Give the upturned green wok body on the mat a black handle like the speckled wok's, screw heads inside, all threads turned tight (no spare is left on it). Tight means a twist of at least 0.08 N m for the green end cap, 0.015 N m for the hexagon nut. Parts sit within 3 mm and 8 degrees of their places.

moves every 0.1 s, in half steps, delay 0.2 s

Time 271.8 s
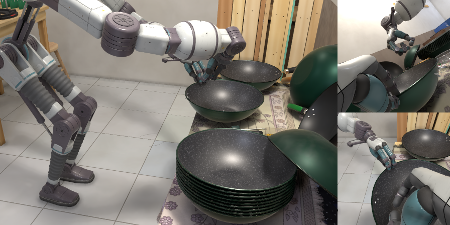C528 R542650607448585497537526589001t525542633i527574636m509554592e462581541 L543674668537574444459567562000t523445651i530428653m506427654e437616788

hold
hold
hold
Rt500499501i499502502m499500501
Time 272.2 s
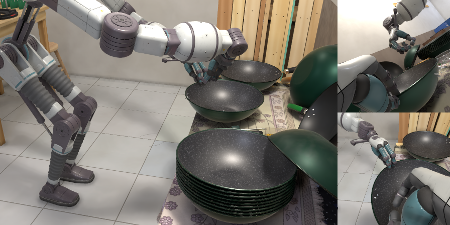C528 R542650607448585497537526589001t525542633i527574636m509554592e462581542 L543674668537574444459567562000t523445651i530428653m506427654e437616788

Rt500492509i498513513m499502515
Rt500470519i497533519m498513538
Rt498454518i501546515m497548556
Rt498455510i503537506m497571546
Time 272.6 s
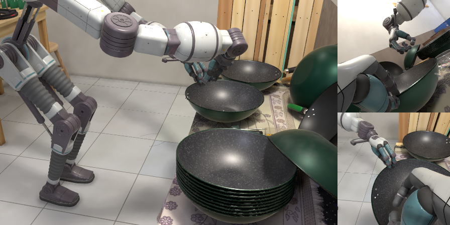C528 R542650607448585497537526589018t525533643i524588649m508555609e462581542 L543674668537574444459567562000t523445651i530428653m506427654e437616788

Ri506521500m499563524
Rt498487498i504510498m500530504
Rm501512499
hold
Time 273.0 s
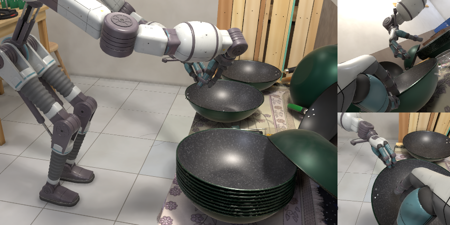C528 R542650607447585497537526589115t523489653i528626655m505624655e462581542 L543674668537574444459567562000t523445651i530428653m506427654e437616788

R504502477504496497500t500506501i500496501m500498500
R511508434508488490500t500510501i500492501m500492500
R515516403513482485500t500512501i500489501m500488500
R516524395515482485500t500511500i500490500m500489500e489504484
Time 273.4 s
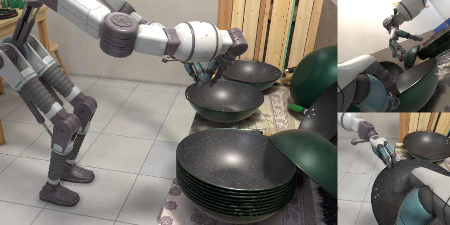C528 R542650603449586497535523591116t521490653i530627654m506627655e461582540 L543674668537574444459567562000t523445651i530428653m506427654e437616788

R515538403514482487500t500511500i500490500m500489500e497504496
R515552413510484488500t500511500i500490500m500489500
R513566424508486490500t500511500i500490500m500489500
R514572428508486490500t500511500i500490500m500489500
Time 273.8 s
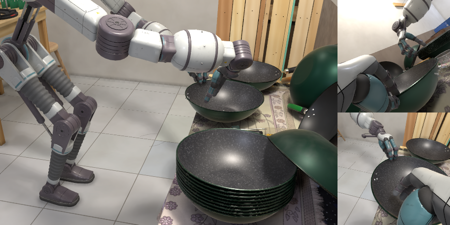C528 R547659580460592502523508597085t521506653i529611655m506611654e459584539 L543674668537574444459567562000t523445651i530428653m506427654e437616788

R508578437506488491500t500510500i500490500m500489500
R499578453503490493500t500503500i500491500m500495500
R496568470501494496500t500502500i500496500m500495500
R497540486500496498500t500502500i500497500
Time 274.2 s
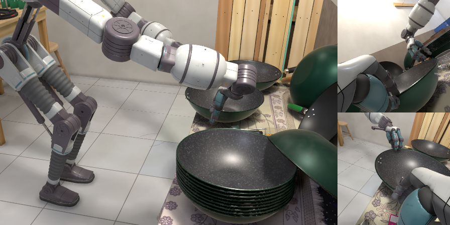C528 R548675566466594505515500599061t521518653i529599655m506599655e465588551 L543674668537574444459567562000t523445651i530428653m506427654e437616788

R500512498498498498500t500503500
Ri500496500
R500500498t500499500i500499500
Rt500501500
